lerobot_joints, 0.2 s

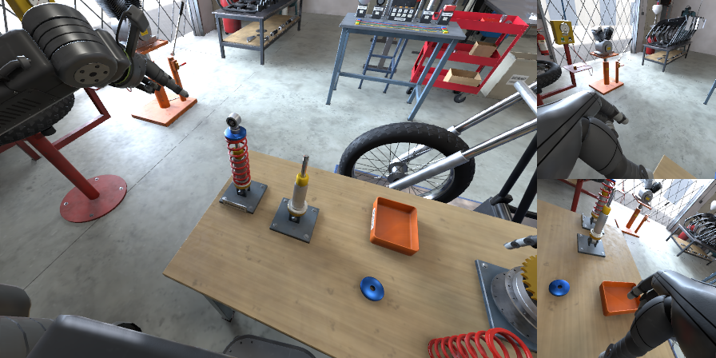R joints 118 110 -107 117 -69 74 150, 343 -408 248, -9 11 -99, 77 63 0, 51, tips 12 -4 105, 12 83 105, 5 37 63, -8 34 55, -18 33 50. L joints 96 76 -74 122 60 -75 112, 536 301 402, 52 -45 -73, -66 -75 0, 43, tips 13 0 104, 13 -75 107, 5 -36 62, -8 -34 55, -18 -33 50. Torso joints 747. Base. Camera 128 15 615, 65 13 -75, 20 -98 0
{"right_j1.pos": 117.5, "right_j2.pos": 110.0, "right_j3.pos": -107.2, "right_j4.pos": 116.9, "right_j5.pos": -68.8, "right_j6.pos": 73.6, "right_j7.pos": 150.3, "right_grip.pos": 64, "right_thumb_x.pos": 12.2, "right_thumb_y.pos": -4.2, "right_thumb_z.pos": 104.8, "right_index_x.pos": 12.4, "right_index_y.pos": 82.7, "right_index_z.pos": 105.5, "right_middle_x.pos": 5.3, "right_middle_y.pos": 36.8, "right_middle_z.pos": 62.5, "right_ring_x.pos": -8.4, "right_ring_y.pos": 34.2, "right_ring_z.pos": 55.2, "right_little_x.pos": -18.0, "right_little_y.pos": 32.7, "right_little_z.pos": 49.9, "left_j1.pos": 96.2, "left_j2.pos": 76.0, "left_j3.pos": -73.7, "left_j4.pos": 122.3, "left_j5.pos": 59.6, "left_j6.pos": -74.7, "left_j7.pos": 111.5, "left_grip.pos": 54, "left_thumb_x.pos": 12.6, "left_thumb_y.pos": 0.4, "left_thumb_z.pos": 104.4, "left_index_x.pos": 13.0, "left_index_y.pos": -74.9, "left_index_z.pos": 107.5, "left_middle_x.pos": 5.2, "left_middle_y.pos": -36.2, "left_middle_z.pos": 61.9, "left_ring_x.pos": -8.4, "left_ring_y.pos": -33.9, "left_ring_z.pos": 55.5, "left_little_x.pos": -18.2, "left_little_y.pos": -32.9, "left_little_z.pos": 49.9, "t1.pos": 747.0, "forward.pos": 0.0, "left.pos": 0.0, "turn_left.pos": 0.0}

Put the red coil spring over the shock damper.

{"right_j1.pos": 117.5, "right_j2.pos": 109.6, "right_j3.pos": -107.4, "right_j4.pos": 116.6, "right_j5.pos": -68.8, "right_j6.pos": 73.4, "right_j7.pos": 150.3, "right_grip.pos": 64, "right_thumb_x.pos": 12.2, "right_thumb_y.pos": -4.1, "right_thumb_z.pos": 104.8, "right_index_x.pos": 12.5, "right_index_y.pos": 83.0, "right_index_z.pos": 105.4, "right_middle_x.pos": 5.3, "right_middle_y.pos": 36.8, "right_middle_z.pos": 62.6, "right_ring_x.pos": -8.3, "right_ring_y.pos": 34.2, "right_ring_z.pos": 55.3, "right_little_x.pos": -17.8, "right_little_y.pos": 32.7, "right_little_z.pos": 50.0, "left_j1.pos": 96.1, "left_j2.pos": 75.7, "left_j3.pos": -73.8, "left_j4.pos": 121.9, "left_j5.pos": 59.5, "left_j6.pos": -74.6, "left_j7.pos": 111.5, "left_grip.pos": 54, "left_thumb_x.pos": 12.4, "left_thumb_y.pos": 0.2, "left_thumb_z.pos": 104.4, "left_index_x.pos": 12.6, "left_index_y.pos": -78.5, "left_index_z.pos": 105.3, "left_middle_x.pos": 5.2, "left_middle_y.pos": -36.1, "left_middle_z.pos": 61.7, "left_ring_x.pos": -8.7, "left_ring_y.pos": -34.0, "left_ring_z.pos": 55.2, "left_little_x.pos": -18.0, "left_little_y.pos": -33.0, "left_little_z.pos": 50.0, "t1.pos": 747.0, "forward.pos": -49.6, "left.pos": 18.6, "turn_left.pos": 0.0}
